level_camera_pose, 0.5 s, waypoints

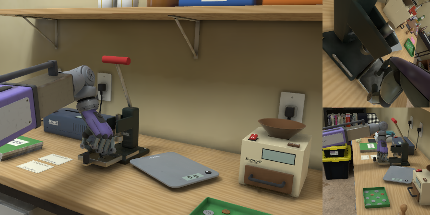R -184 341 949, -29 96 -4, 90 25 -36, 11, tips 17 26 104, 18 67 104, 7 36 87, -8 31 78, -18 32 70. Camera 368, 1 19 98, 100 -4 0
R454585487471596496590525464011t500500500i500500500m500500500r500500500l500500500

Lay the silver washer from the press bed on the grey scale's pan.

R457583486479598496592519465013i498504502l500501500
